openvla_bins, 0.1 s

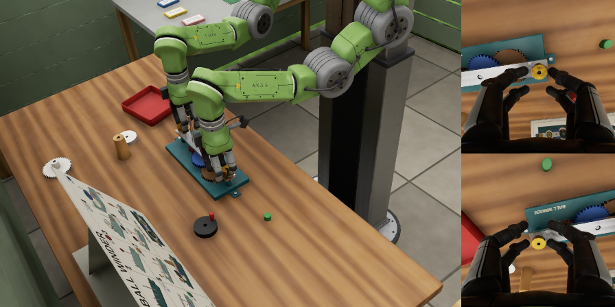R -123 -86 1398, 10 74 66, 40 58 -71, 30, tips 18 -23 147, 18 23 147, -18 23 147, -18 -23 146. L -27 42 1242, 10 74 67, 41 59 -70, 30, tips 18 23 146, 18 -24 147, -18 -23 146, -18 22 146. Base. Camera 1780, -10 -74 -67

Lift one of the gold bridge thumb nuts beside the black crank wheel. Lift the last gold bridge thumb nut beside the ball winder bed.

128 129 128 129 134 134 57 128 130 128 128 125 128 128 126 128 128 130 128 128 127 128 129 134 133 58 128 126 128 128 130 128 128 130 128 128 126 128 128 128 128
